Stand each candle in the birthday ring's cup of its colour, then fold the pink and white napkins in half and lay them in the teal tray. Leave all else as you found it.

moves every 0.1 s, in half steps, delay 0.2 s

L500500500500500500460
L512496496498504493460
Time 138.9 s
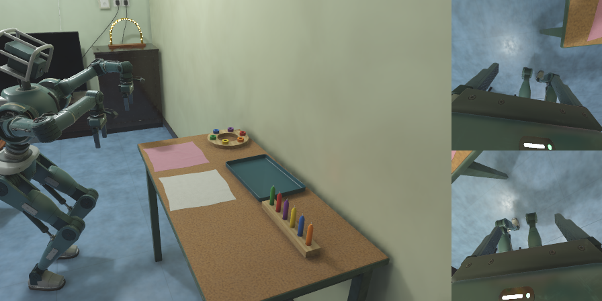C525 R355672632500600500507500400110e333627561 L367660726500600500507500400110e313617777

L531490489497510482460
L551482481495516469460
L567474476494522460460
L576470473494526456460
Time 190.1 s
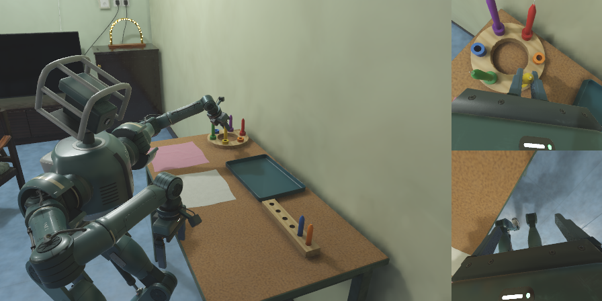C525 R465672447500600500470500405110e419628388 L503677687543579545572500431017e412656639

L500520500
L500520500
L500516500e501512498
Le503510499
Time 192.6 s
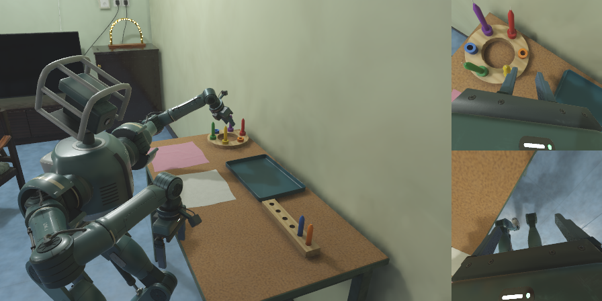C525 R465672447500600499470500405110e419628388 L509664668546579541566500425038e418653640

L539504376498516499500e536482499
L539504376498516499500e543480497
L539504376500516500500e552476494
L539504374500518500500e560472490
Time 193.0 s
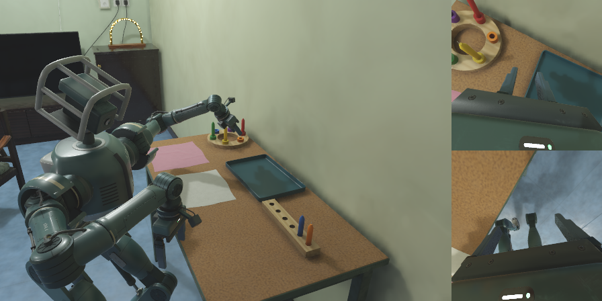C525 R465672447500600499470500405110e419628389 L517665645550579536558500419038e422651640

L539504376498518499500e566470486
L539504376497516501500
L539504376500516500500
L539504374500516500500
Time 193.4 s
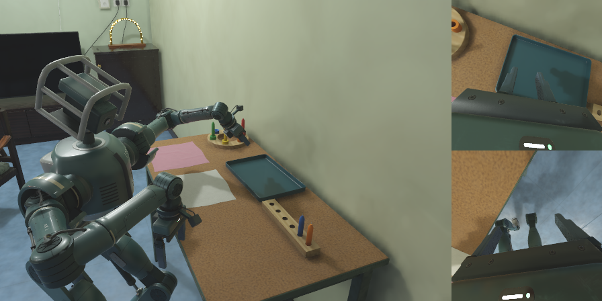C525 R465672447500600499470500405110e419628388 L526665618554579529548500412038e435645638

L539502376500516500500
L539502376498516499500
L539502376498516499500e577466445
L539502374500516500500e578466435
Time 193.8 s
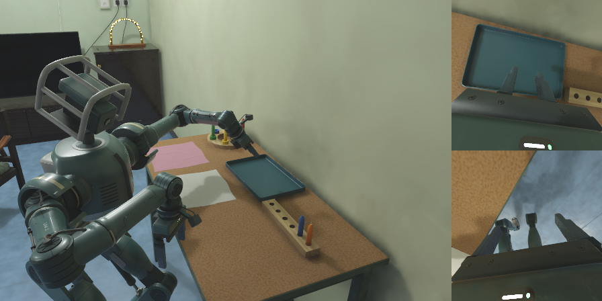C525 R465672447500600499470500405110e419628389 L535666591557579523538500407038e453637631

L537502375500516500500e574470428
L537506375500518500500e567474423
L537504375498518499500
L538502373498516499500
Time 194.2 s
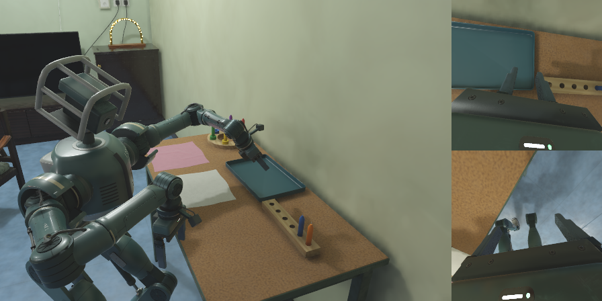C525 R465672447500600499470500405110e419628388 L543667564559579516526500404038e470631617

L536502377500516500500
L537502375500516500500
L537502375500516500500e538492397
L537502375498516499500e531494394
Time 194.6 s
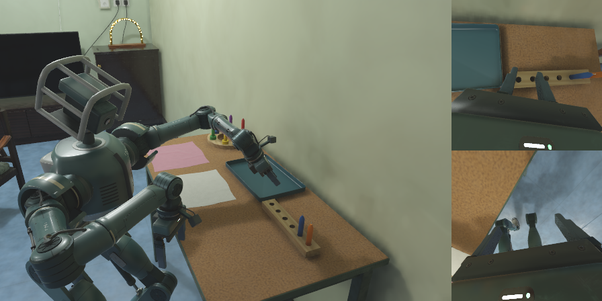C525 R465672447500600499470500405110e419628388 L552667537561579509515500401038e483627597

L538502380498516499500e522500396
L535504387500516500500
L526502414501512498500
L516500444499508497500
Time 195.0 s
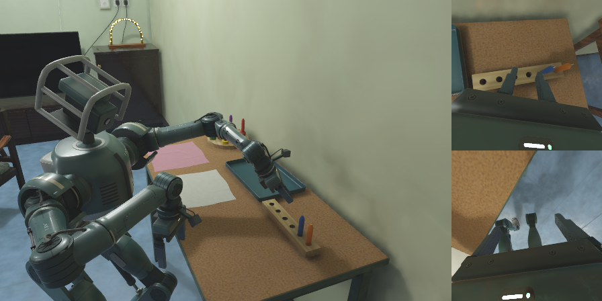C525 R465672447500600499470500405110e419628388 L560668510561579502503500400038e490627574

L509498478
hold
L502500501
hold
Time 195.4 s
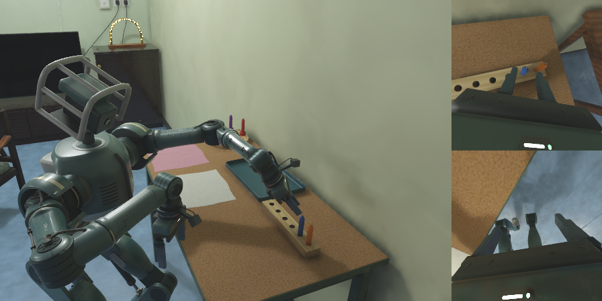C525 R465672447500600499470500405110e419628389 L564668496562579498497500400038e492628561

hold
hold
L508516503
L514538502
L523560501
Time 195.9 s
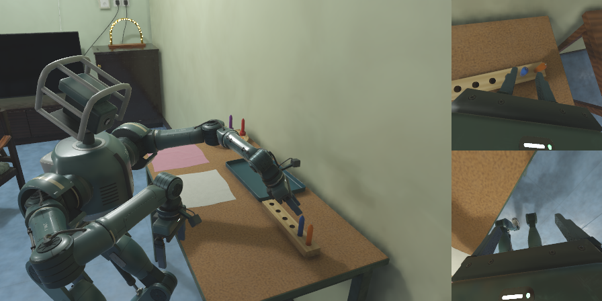C525 R465672447500600500470500405110e419628388 L565668496562578498497500400038e492628561

L528570499500500500492
L523562499
L517544499e500516487
L509524499
